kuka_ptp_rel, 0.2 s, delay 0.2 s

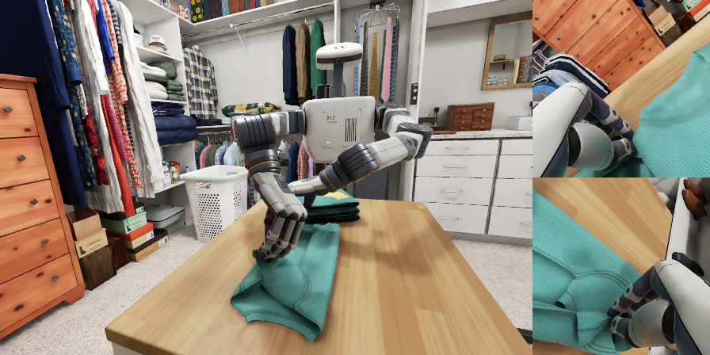R joints 90 28 -93 42 99 -56 -52, 776 -284 59, 18 -33 -93, 56 81 -18, 0, tips 15 39 125, 22 52 126, 4 50 126, -13 47 121, -28 49 109. L joints 77 -11 -82 40 126 -61 -75, 555 -237 31, -7 -31 -95, 31 90 -32, 0, tips 15 -40 125, 21 -53 126, 5 -48 126, -13 -47 122, -27 -49 109. Torso joints 558. Base. Camera 1159 -267 282, -97 -6 -22, -5 100 -5

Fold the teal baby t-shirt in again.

R: PTP_REL {A1 -0.64, A2 -0.85, A3 -0.24, A4 -0.48, A5 -0.81, A6 0.66, A7 -0.22}
R: GRIP(0.3)
L: PTP_REL {A1 -0.49, A2 -0.28, A3 0.69, A4 -1.37, A5 0.59, A6 -1.05, A7 -1.34}
